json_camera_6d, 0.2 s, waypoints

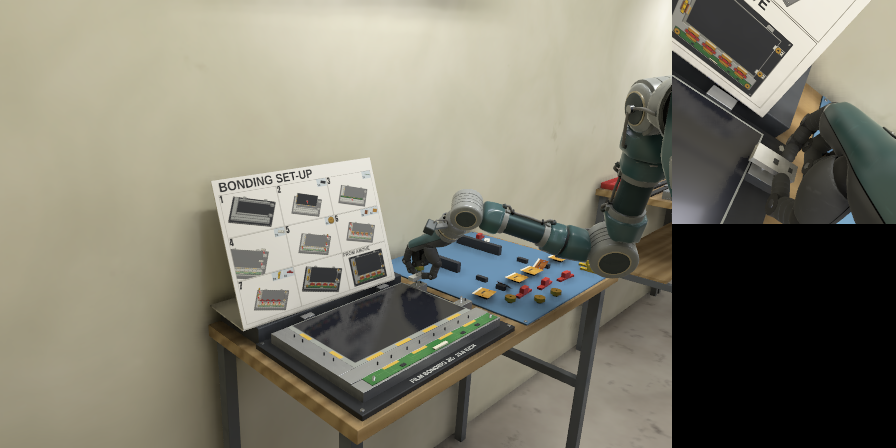R 205 132 1331, -2 95 30, -66 -23 71, 5, tips 18 33 106, 19 60 108, 7 45 63, -10 42 56, -22 42 51. Base. Camera 565, 1 -95 -30
{"arm": {"position": [0.205, 0.132, 1.331], "rotation": [-0.749, 0.187, -0.635, -0.662, -0.234, 0.712], "gripper": 0.005, "thumb": [0.018, 0.033, 0.106], "index": [0.019, 0.060, 0.108], "middle": [0.007, 0.045, 0.063], "ring": [-0.010, 0.042, 0.056], "little": [-0.022, 0.042, 0.051]}, "base": [0.000, 0.000, 0.000]}

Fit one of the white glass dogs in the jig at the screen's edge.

{"arm": {"position": [0.205, 0.138, 1.333], "rotation": [-0.749, 0.186, -0.635, -0.662, -0.233, 0.712], "gripper": 0.000, "thumb": [0.018, 0.036, 0.105], "index": [0.019, 0.054, 0.105], "middle": [0.007, 0.044, 0.063], "ring": [-0.010, 0.042, 0.056], "little": [-0.021, 0.041, 0.052]}, "base": [0.000, -0.001, -0.001]}
